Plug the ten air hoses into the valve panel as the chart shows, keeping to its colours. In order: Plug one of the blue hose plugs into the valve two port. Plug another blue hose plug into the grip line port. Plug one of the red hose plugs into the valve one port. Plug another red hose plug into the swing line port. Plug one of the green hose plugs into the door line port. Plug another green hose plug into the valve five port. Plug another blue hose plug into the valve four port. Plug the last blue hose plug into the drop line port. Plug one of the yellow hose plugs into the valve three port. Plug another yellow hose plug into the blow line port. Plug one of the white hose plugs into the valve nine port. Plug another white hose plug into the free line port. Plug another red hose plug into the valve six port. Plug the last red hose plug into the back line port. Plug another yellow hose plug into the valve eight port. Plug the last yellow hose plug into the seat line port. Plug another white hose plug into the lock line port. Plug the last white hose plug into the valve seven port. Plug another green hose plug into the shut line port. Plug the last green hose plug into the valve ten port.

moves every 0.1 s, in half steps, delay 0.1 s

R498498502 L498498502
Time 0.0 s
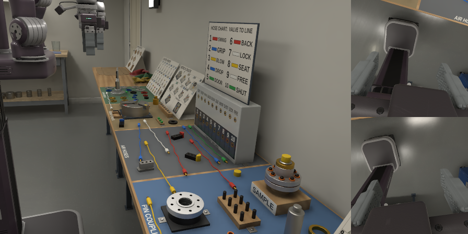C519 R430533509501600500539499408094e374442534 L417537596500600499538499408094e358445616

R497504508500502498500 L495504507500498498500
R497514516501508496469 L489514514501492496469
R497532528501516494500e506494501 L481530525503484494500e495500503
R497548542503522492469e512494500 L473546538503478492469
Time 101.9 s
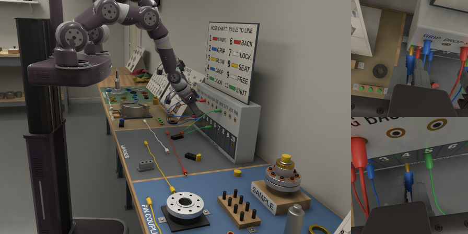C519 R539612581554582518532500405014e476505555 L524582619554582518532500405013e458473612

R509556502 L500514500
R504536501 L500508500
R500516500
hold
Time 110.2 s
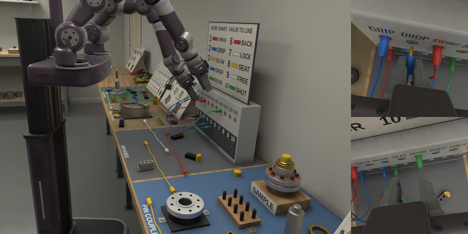C519 R545571555551584517532500405030e468471535 L536594602554582519532500405013e471486600

L507498505
L507498505
L507496505
L509496502
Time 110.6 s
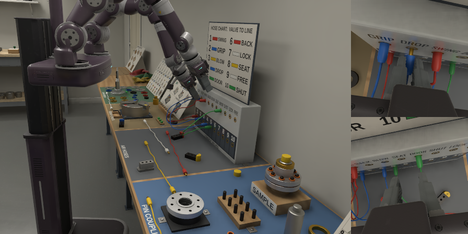C519 R545571555551584517532500405030e468471535 L538594603554582518532500405013e472486600

L513496503
L515496505
L518496507
L515494505
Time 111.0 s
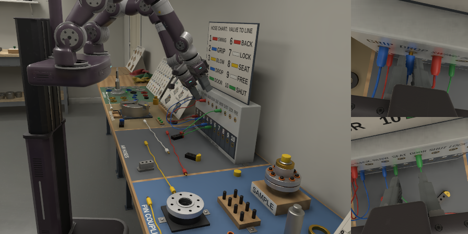C519 R545570555551584517532500405030e468472535 L539594603553583518532500405013e473487601

L515494505
L518494507
L520494506
L522494508
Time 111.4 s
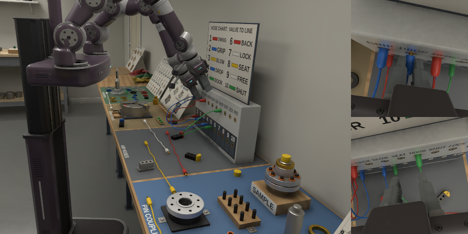C519 R544570554551584517532500405030e468472535 L539594604553583518532500405013e474487601

L524494507
L524494507
L522492508
L524492509
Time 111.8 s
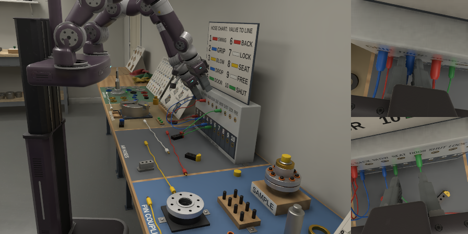C519 R544570554551584517532500405030e468472535 L540594604552583518532500405013e474487601

R502500502 L526492509
L531492510
L533492512
L505502503500500500500
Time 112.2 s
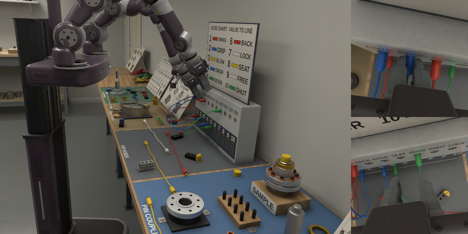C519 R544570554551584517532500405030e468472534 L541594604552584517532500405013e475487602

hold
hold
hold
hold
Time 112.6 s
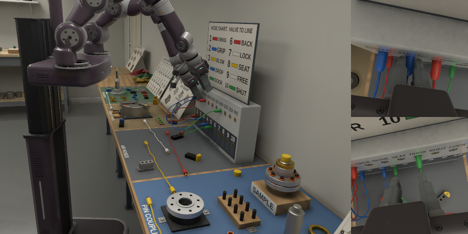C519 R545571555551584517532500405030e468472535 L541594604551584517532500405013e475486602

hold
L500500502
L496500501
hold
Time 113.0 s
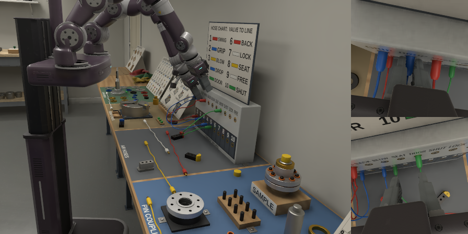C519 R545571555551584517532500405030e468472534 L541594604552584518532500405013e474486601

hold
L494500501
hold
hold
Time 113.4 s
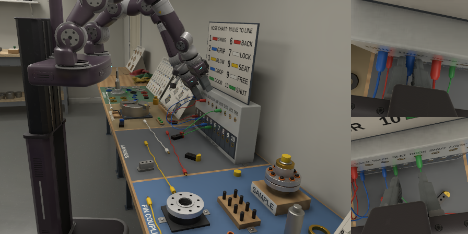C519 R545571555551584517532500405030e468471534 L541594604552584517532500405013e474486601

L494500501500500500516
hold
hold
hold
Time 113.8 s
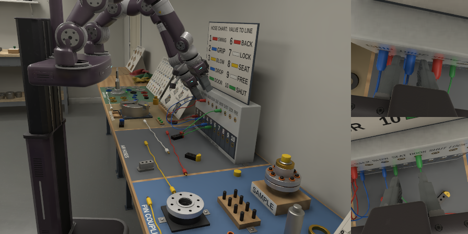C519 R545570555551584517532500405030e468471534 L540595604552584517531500405029e474486601

L498496498
L493486497
L487470497
R491500496500502500500 L477452497500498500500
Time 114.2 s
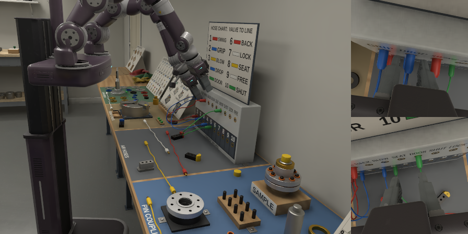C519 R545571555551584517532500405030e468471534 L539592604552584517532500405029e472484601

R484500491500506500500 L469442496500494500500
R473504479500514498500 L459448498500490500500
R461508467500522498500 L450466504500484500500
R448512456500530500500 L447484509500480500500
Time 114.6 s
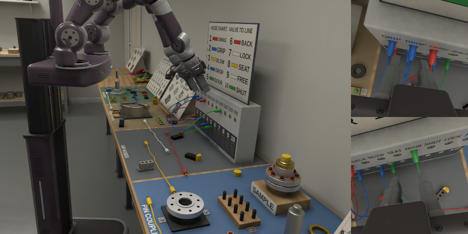C519 R540572551553584512523500403030e465470534 L531582603551583521538500408029e466474600

R439516449500534500500 L443496512502476502500
R436518446500536500500 L441502512502474502500
R436516446500536500500 L441502512500476500500
R434516446498538500500 L444502514500476500500
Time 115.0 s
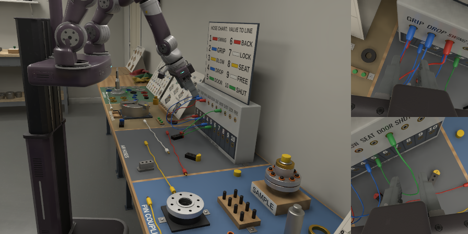C519 R528575540555584500498501400030e459468532 L520582606547583529553500415029e462471598

R434516446498538498500 L443502512502474500500
R434518446498536498500 L441502512502474500500
R434518446498536500500 L441502512500476500500
R434516446498538500500 L441502512500476500500
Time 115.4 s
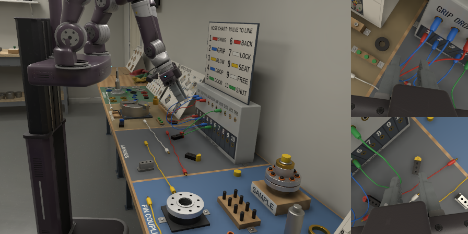C519 R514579529553583485472500404030e455467532 L508582608541583538568500426029e459470596

R434514448498538500500 L443502512502476500500
R437514452498534500500 L447500511502476500500
R444514454498530500500 L451502510500478500500
R456510466498524500500 L463502508500484500500
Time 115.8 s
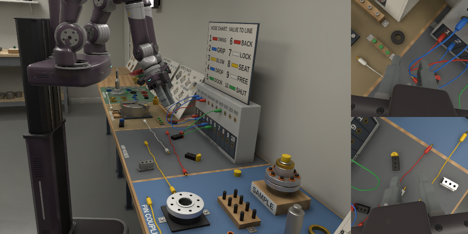C519 R502582519548583472449500414030e453468531 L497583610534583544579500439029e456469594

R471506477500516500500 L475500507500490500500
R483502489500508500500
L494500501500498502500
hold
